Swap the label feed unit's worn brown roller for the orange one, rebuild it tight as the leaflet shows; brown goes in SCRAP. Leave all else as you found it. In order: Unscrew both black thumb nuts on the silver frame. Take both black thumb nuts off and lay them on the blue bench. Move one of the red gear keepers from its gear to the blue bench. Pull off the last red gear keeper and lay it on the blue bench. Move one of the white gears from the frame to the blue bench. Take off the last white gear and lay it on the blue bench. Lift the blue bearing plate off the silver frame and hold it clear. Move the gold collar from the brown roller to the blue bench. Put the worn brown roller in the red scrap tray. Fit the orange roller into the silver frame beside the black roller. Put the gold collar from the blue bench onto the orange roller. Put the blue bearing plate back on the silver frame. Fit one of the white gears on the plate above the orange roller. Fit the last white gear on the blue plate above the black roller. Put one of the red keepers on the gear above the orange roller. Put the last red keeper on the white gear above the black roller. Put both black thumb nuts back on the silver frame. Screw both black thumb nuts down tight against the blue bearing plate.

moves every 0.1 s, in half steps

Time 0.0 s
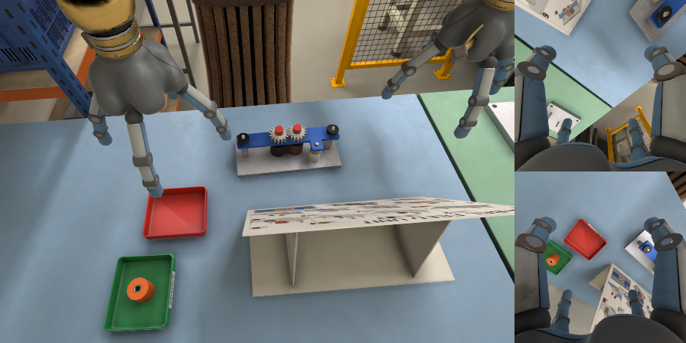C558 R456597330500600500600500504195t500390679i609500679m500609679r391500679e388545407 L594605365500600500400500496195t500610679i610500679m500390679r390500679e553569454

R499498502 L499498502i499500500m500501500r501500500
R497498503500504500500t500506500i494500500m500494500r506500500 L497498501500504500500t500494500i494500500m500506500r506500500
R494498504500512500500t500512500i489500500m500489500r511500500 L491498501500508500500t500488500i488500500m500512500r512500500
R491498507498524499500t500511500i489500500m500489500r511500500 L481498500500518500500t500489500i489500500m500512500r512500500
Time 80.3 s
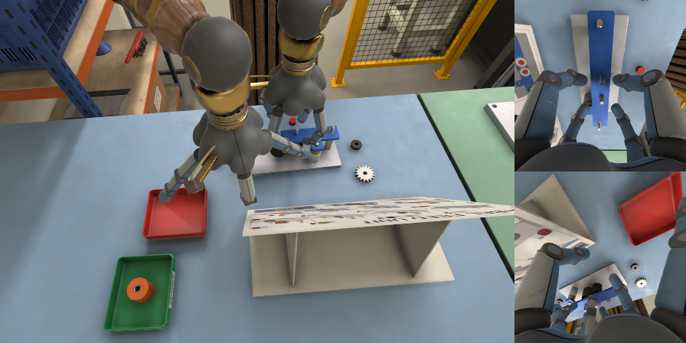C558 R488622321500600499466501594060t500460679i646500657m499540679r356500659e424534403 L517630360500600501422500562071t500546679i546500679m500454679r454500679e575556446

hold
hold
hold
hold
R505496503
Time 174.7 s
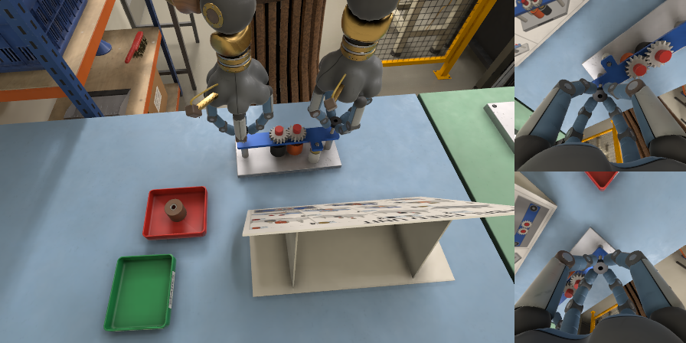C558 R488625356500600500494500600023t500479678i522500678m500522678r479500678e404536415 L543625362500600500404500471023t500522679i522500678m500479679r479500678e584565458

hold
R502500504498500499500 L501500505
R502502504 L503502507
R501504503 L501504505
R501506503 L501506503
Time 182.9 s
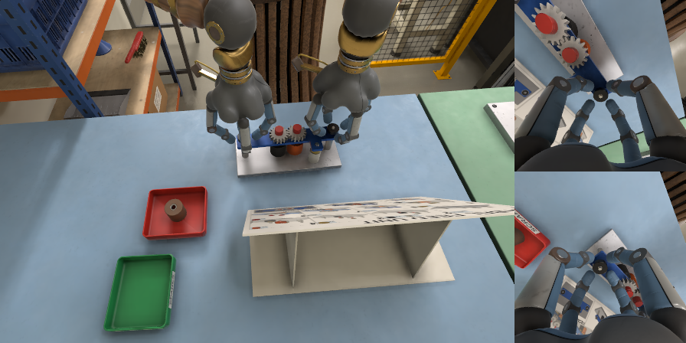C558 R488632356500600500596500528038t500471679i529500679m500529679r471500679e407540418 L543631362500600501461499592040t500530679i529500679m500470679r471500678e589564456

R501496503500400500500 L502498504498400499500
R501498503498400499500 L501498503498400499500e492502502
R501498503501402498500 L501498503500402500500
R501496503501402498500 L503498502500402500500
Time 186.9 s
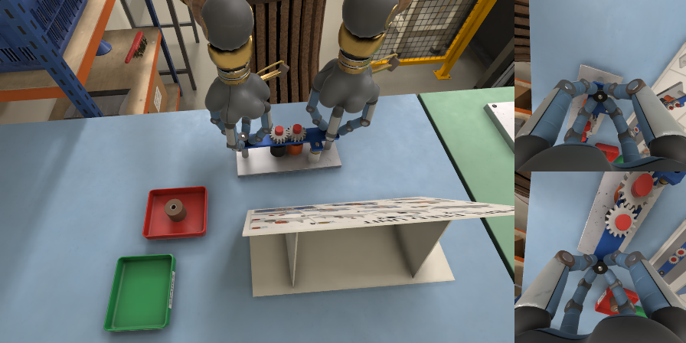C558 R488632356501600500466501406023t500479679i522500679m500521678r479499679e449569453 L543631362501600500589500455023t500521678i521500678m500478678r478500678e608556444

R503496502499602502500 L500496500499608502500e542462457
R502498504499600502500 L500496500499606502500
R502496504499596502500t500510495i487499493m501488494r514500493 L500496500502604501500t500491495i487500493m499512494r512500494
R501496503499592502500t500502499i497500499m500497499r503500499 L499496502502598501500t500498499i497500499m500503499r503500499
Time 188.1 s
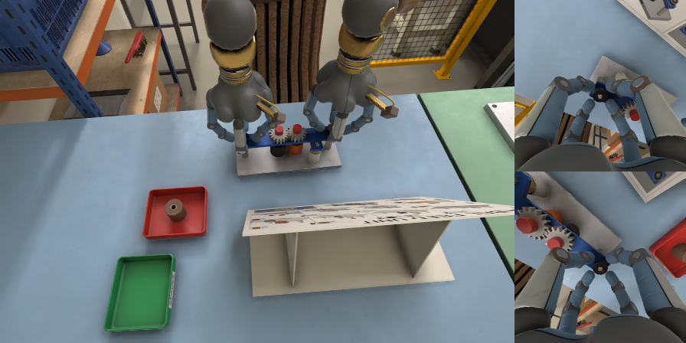C558 R488632356500600500400500499039t500471679i529500679m500530678r471499678e464571457 L543631362500600500483500402037t500529679i528501679m500472678r471500678e620542430

Rr500501501 L502498501500498500500
R500498504498472499500 L502498501500470500500
R500498504498432499500 L501498503500432500500
R500498504500406500500e494500494 L498498503500408500500
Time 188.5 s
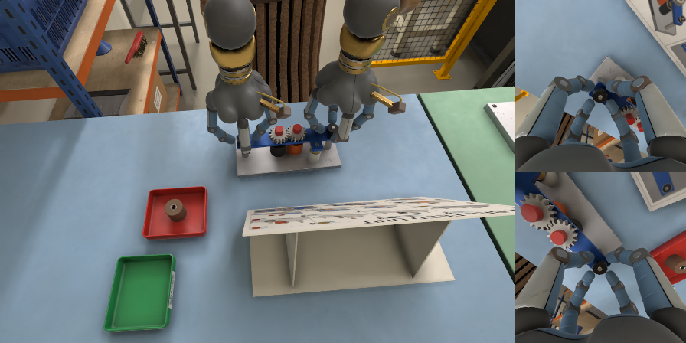C558 R488631356500600500403500475039t500471679i529500679m500529679r470500679e460571457 L543631362500600501508501400038t500529679i529501679m500471679r471500678e618545433

R499498506500396500500 L498498503498396499500
R500500507500392500500 L501500503498392499500
R498498503500392500500 L501500503498392499500
R499498502500392500500 L501500503500390500500
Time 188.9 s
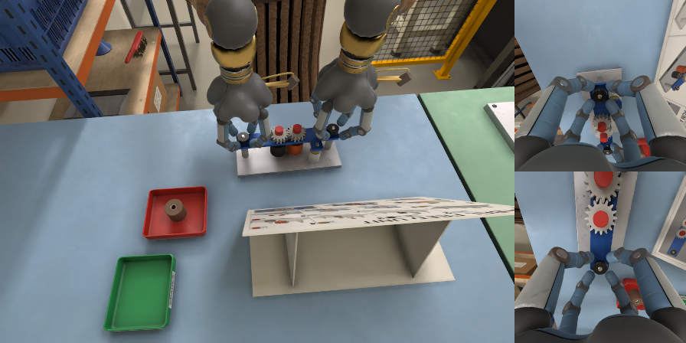C558 R488632356500600500451500413039t500471679i529500679m500529679r470500679e446568452 L543631362500600500577501436038t500529679i529501679m500471679r471500678e610554442

R499498502501390498500 L501500503501390498500
R500498504501390498500 L499500502499392497500e464520521
R501498503501392498500 L501500503499394497500
R501498503501394498500 L501498503498394499500m500499500
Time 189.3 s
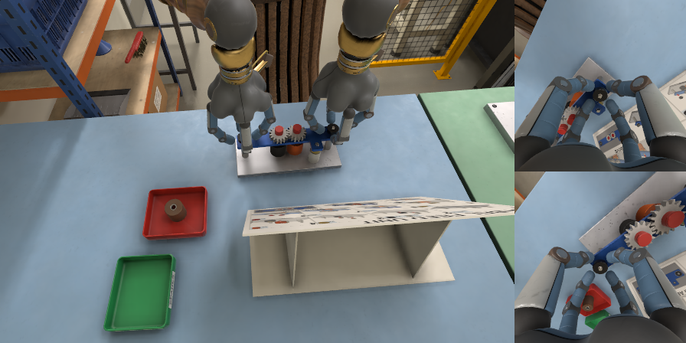C558 R488632356499600500522500402039t500471679i529500679m500529679r470500679e426560440 L543631362500600501600500504038t500529679i529501679m500471679r471500678e602559448

R501496503501396498500 L501498503500396500500
R501496503501396498500 L501498503500396500500
R501498503501396498500 L502498504498396499500
R501498503501398498500 L502500504498398499500e480506509
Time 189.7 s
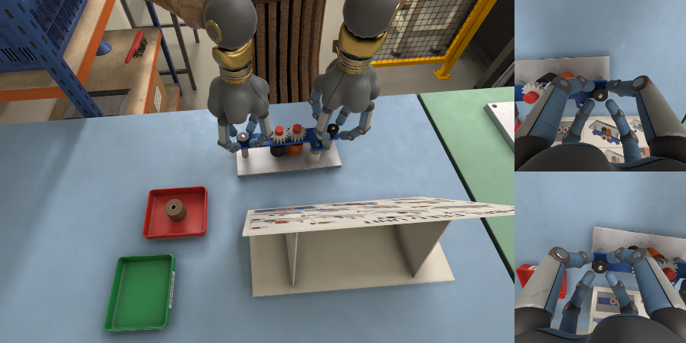C558 R488632356499600500590500456039t500471679i529500679m500529679r470500679e412548426 L543631362500600501559500581039t500529679i529501679m500470679r471500678e595562453

R502498504501400498500 L502500501498400499500
R502498504501400498500 L501498503500402500500
R500498504501400498500 L502498504500400500500
R499496502500400500500 L501498503500400500500
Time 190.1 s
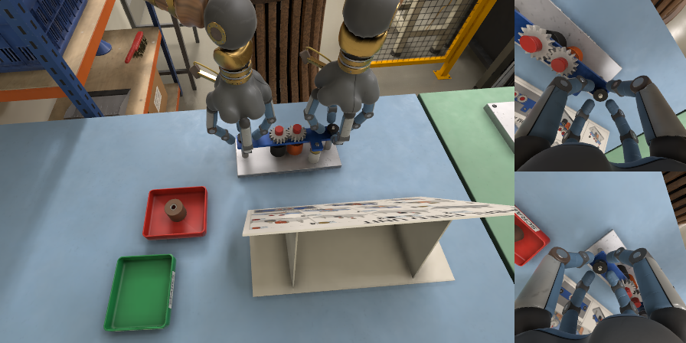C558 R488632356500600500598500522039t500471679i529500679m500529679r470500679e404535412 L543631362500600501496499600039t500529679i529501679m500470679r471500678e590564455

R501496503500400500500 L501500503498400499500
R501496503501400498500 L501498503498400499500
R501496503501402498500 L502498504500400500500
R501498503500402500500 L502498504500402500500
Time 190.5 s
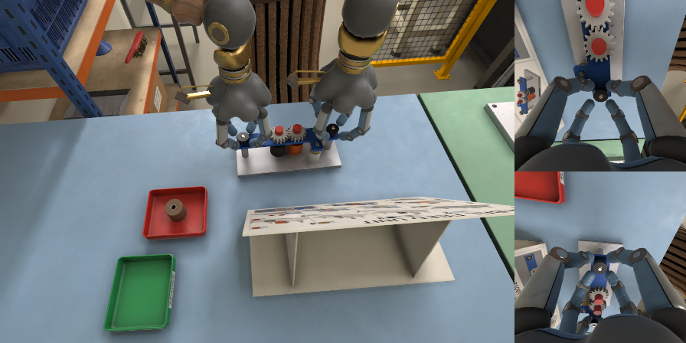C558 R488631356500600500555500583039t500471679i529500679m500529679r470500679e402520399 L543631362500600500428500569039t500529679i529501679m500470679r471500678e586564457

R501498503500400500500 L502498504498402499500e494500499
R501496503501400498500 L502498501498400499500
R501496503501402498500 L502498501500402500500
R501498503500404500500t500501500i499500500m500499500r502500500 L501498503500404500500t500499500i499499500m500501500
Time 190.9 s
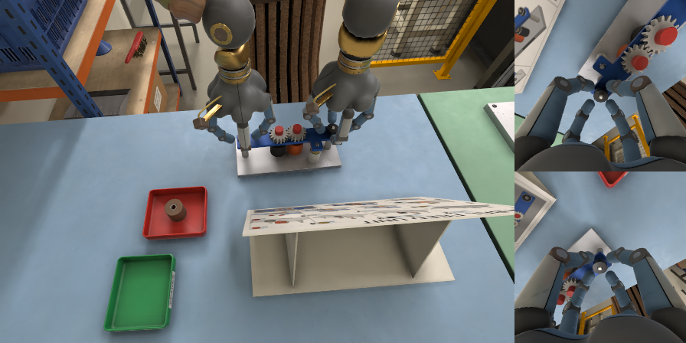C558 R488631356500600500474500597039t500471679i529500679m500529679r470500679e404507387 L543631362500600501400500492039t500529679i529501679m500470679r471500678e584565458

R501498503500404500500t500505500i495500500m500495500r506500500 L501498503498404499500t500495500i495499500m500505500r504500500
R502496501500404500500 L501498503498404499500
R502496501500420500500t500505500i495500500m500495500r506500500 L502500504500420500500t500495500i495500500m500505500r504500500
R501498503500458500500t500505500i495500500m500495500r506500500 L502500504500458500500t500495500i494500500m500505500r505500500
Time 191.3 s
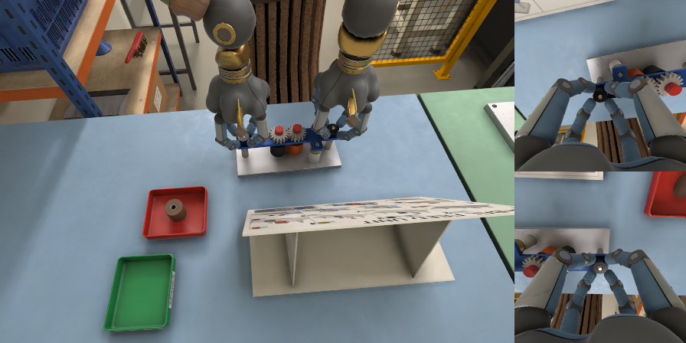C558 R488631356500600500418500558029t500476679i525500679m500525679r476500680e410495377 L543631362500600501428501430030t500524679i524500679m500475679r474500679e582565459

Rt500505500i495500500m500495500r506500499 L501498503498488499500t500495500i495500500m500505500
Rt500501500i499500500m501499500r503500499 Lt500500499i494500500m500501500r500501500
Rt500505497i492500496m501492496r509500495 Lt500496497i494500496m500507496r506501497
Rt500511493i484500491m500485491r517500490 Lt500490495i486500492m499514492r513501493
